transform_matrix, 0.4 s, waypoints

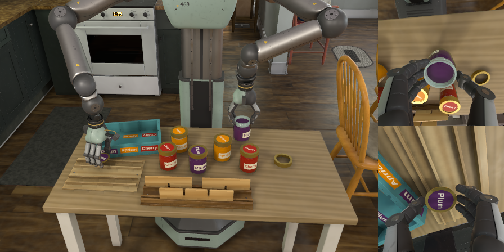R 493 -361 856, 4 -1 -100, 96 -27 4, 62, tips 0 -41 145, 23 37 147, 0 39 147, -23 38 147. L 305 190 930, -1 0 -100, 14 99 0, 57, tips 0 36 144, 23 -31 146, 0 -38 147, -23 -31 146. Base. Camera 1536 79 1703, -83 -8 -55, -8 100 -2
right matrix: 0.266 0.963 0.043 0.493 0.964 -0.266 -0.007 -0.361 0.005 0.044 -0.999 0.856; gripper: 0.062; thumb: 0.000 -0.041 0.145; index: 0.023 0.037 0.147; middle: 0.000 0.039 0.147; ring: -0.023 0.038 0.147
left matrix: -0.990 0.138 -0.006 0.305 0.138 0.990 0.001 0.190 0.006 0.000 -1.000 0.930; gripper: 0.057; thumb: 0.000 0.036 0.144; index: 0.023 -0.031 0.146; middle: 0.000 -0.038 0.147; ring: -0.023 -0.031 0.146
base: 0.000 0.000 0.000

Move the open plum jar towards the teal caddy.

right matrix: 0.266 0.963 0.044 0.493 0.964 -0.266 -0.006 -0.361 0.006 0.044 -0.999 0.856; gripper: 0.060; thumb: 0.000 -0.040 0.145; middle: 0.000 0.038 0.146; ring: -0.023 0.037 0.147
left matrix: -0.997 -0.072 -0.007 0.262 -0.072 0.997 0.001 0.099 0.007 0.002 -1.000 0.922; gripper: 0.042; thumb: 0.000 0.001 0.132; index: 0.023 -0.013 0.141; middle: 0.000 -0.012 0.141; ring: -0.023 -0.012 0.141
